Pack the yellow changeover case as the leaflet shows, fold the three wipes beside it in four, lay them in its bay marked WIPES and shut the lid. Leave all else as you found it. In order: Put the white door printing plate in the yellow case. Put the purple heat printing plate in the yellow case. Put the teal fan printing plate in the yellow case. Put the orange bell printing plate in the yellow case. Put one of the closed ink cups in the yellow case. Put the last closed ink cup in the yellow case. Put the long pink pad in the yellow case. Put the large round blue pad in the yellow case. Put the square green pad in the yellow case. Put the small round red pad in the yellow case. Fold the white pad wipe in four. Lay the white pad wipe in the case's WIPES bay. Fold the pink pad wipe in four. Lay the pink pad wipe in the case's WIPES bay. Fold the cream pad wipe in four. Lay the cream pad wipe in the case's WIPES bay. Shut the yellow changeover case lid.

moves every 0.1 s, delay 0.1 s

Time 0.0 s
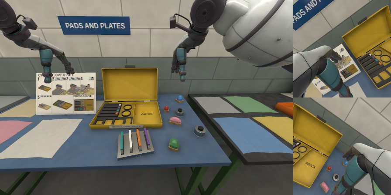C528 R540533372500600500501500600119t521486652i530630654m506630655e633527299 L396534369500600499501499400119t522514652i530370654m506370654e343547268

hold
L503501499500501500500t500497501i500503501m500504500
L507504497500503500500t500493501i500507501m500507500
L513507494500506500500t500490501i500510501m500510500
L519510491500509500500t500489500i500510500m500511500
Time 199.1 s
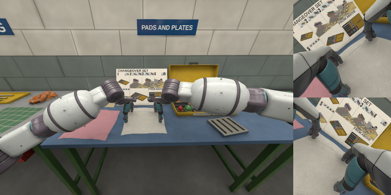C528 R521603380500600498489502599084t521506654i530610655m506610654e628544305 L471604380500600499489498401085t521495653i530389654m506389654e374582296

hold
R500501500 L500501500
R501502501 L500502499
R502503502 L501503499
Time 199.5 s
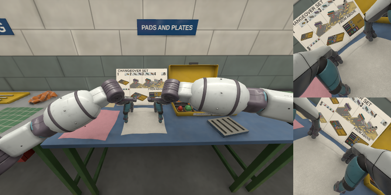C528 R521603380500600498489502599084t521506654i530610655m506610654e628544305 L471604380500600499490498401085t521495653i530389654m506389654e374582296

R502504502 L501504500
R502505502 L502505500
R502505503 L502505499
R502505503 L502505499
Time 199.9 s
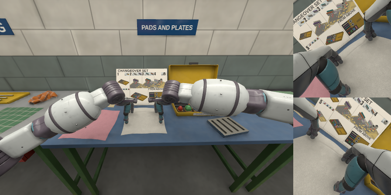C528 R522605381500600498489502599084t521506654i530610655m506610654e628545305 L471606380499600498490498401085t521495653i530389654m506389654e374583296

R502506502 L501506499
R501506501 L500506500
R500505500 L500505500
R500504500 L500503500
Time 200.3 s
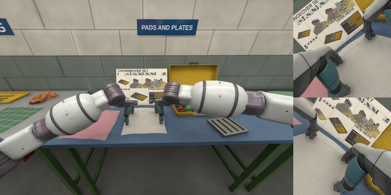C528 R522607382500600498489502599084t521506654i530610655m506610654e628546305 L472608380499600499490498401085t521495653i530389654m506389654e374584295

R500504500 L500503500
hold
Lm500501501
hold
Rm500501501
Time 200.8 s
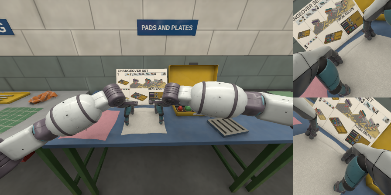C528 R522608382500600499489501599084t521506654i530610655m506610654e628547305 L472608380500600499490499401085t521495653i530389654m506389654e374584295

Rt500501500i500498500m500498501 Lt500496500i500502500m500502500
Rt500504500i500495500m500495501 Lt500492500i500506500m500505500
Rt500508500i500492500m500491500 Lt500489500i500509500m500509500
Rt500511500i500490500m500488500 Lt500489500i500511500m500512500
Rt500510500i500489500m499500500 Lt500488500i500511500m500512500
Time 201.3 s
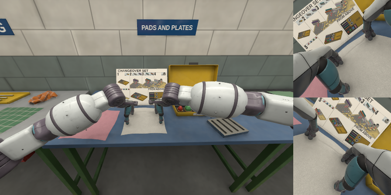C528 R522608382501600499489501599074t522511654i530604655m506607655e628547305 L472608380500600499490499401073t521488653i530396654m506393654e374584295

Rt500510500i500489500m500503500 Lt500489500i500512500m500511500
Rt500509500i500490500m500504500 Lt500490500i500512500m500511500
Rt500509500i500495500 L500503500t501497500i500503500m500501500
Rt500502500i500494500 Lt501487498i500510498m500505499
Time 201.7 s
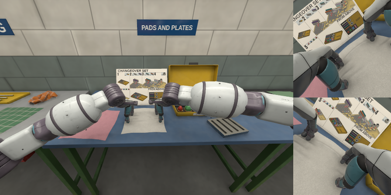C528 R522608382500600499489501599059t521523654i530595655m506608655e629547305 L472608380500600499490499401049t521476653i530405655m506408654e374584295

Rt500503500i500499500 Lt502477495i500518497m500507498
Rt500499500 Lt502476495i500519497m500509498
Rt501509498i500492498m500496499 Li500513498m500509499
Rt501519496i500485497m500492499 Lt500496500i500506499m500506500
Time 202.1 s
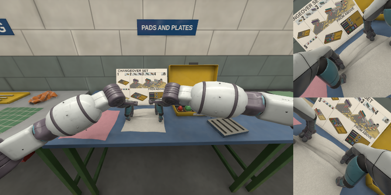C528 R522608382500600499489501599058t521524654i530596655m506608655e629547305 L472609380500600499490499401016t523454649i530421652m506415652e374584295

Rt502526493i499480496m500490499 Lt499505503i500501501
Rt502521494i499483497m500491499 Lt499508503i500498501m500502501
Rt501513496i500489498m500490499 Lt499507503i500497502
Rt500504501i500495500m500493500 Lt499505502m500502501
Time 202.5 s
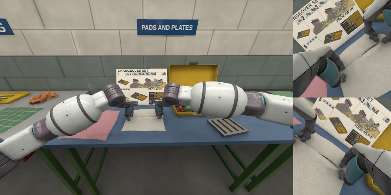C528 R522608382500600499489501599015t524551647i529575651m506597653e628547305 L472609380500600499490499401018t522459651i530423653m506418653e374584295

Rt499496503i500500501m500496501 Lt500504501
Rt499492504i500503502 Lt500503501
hold
Rt499494502 Lt500502501
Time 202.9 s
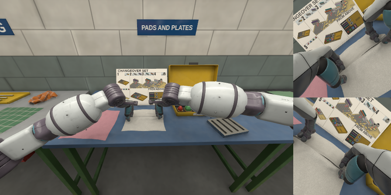C528 R522608382500600499489501599018t523546650i529576653m506594654e628547305 L472608380500600499490499401020t522461652i530422654m506419654e374584295

Rt499495502i500502501 Li500498501
Rt499495502i500502501 Lt500503501
Rt500496501i500503501m500499501
Rt500497501
Rt500497501
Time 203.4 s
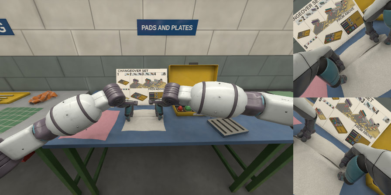C528 R522608382500600499489501599026t522539653i530578654m506594654e628547305 L472608380500600499490499401020t522461653i530422654m506420654e374584295

hold
Rt500498500
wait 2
Rt500504499i500497499m500498499 Lt500497499i500502500m500502500
Rt501513497i500492498m500495499 Lt501488497i500507498m500505499
Rt502522493i500486496m500491498 Lt502478493i500513496m500508498
Rt502521493i500487496 Lt502478492i500515495m500508497
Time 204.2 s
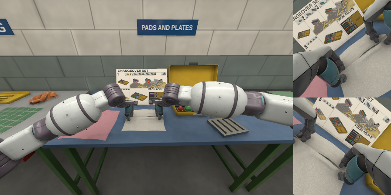C528 R522608382500600499489501599018t522545651i530574653m506592654e628547305 L472609380500600499490499401010t522455651i530425653m506424653e374584295

Ri500491497m500492499 Li500512496m500507498
Rt501510496i500491497
Rm500496500 Lt501488496
Rt502510497i499489497m500497500 Lt501487495i499512496m501505498
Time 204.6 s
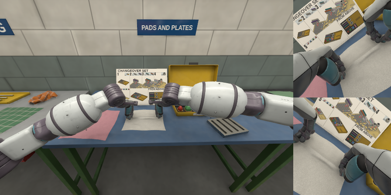C528 R522608382500600498489502599000t522557647i530570652m506584652e628547305 L472609380500600499490499401000t523448649i530429652m506429652e374584295

Rm500497499 Lt501486495
Rt502509497i499488496m500497499 Li499513496m500505499
R501502500t502510496i500487495m500496499 Lm500505499
Lt501485494i500514495
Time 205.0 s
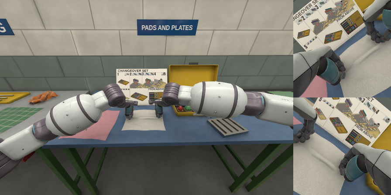C528 R522608382500600498489502599000t521558648i529570653m506581652e628547305 L472609380500600499490499401000t523448650i530429653m506430652e374584295

Rt503510496 Lt501484494m500506498
Rt503511496i499486495
Rm500499500 Li499514495
Lt501483494i499515495m501506498
Ri499485494m500498500
Rt503512495 Lt501483493
Lt501482492i498516493m500507497
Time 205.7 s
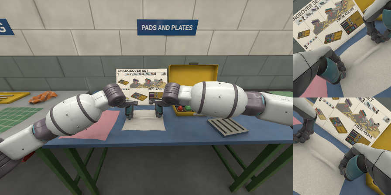C528 R522608382500600498489502599000t521559648i530569653m506576652e628547305 L472608380500600499490499401000t523448651i530430654m506431653e374584295

hold
Ri499484494m500499500
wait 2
Rm500499500
R500501500t503513495i499484494 L500502500i501517494
R500499500 L499499500
R500495500m500499500 L499495500
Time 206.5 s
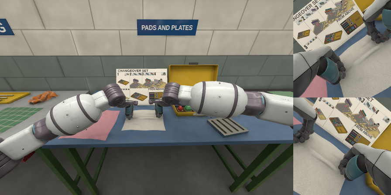C528 R522608382500600498489502599000t520559649i531569654m506576652e628546305 L472608380499600499490499401000t523448651i531430654m506433652e374584295

R500491500i498483493m500498499e500492500 L500490500t501481492
R500487500t504514494 L501487500
R500486500i499483493m500499500 L500486500m500503500
R500487500 L500486500
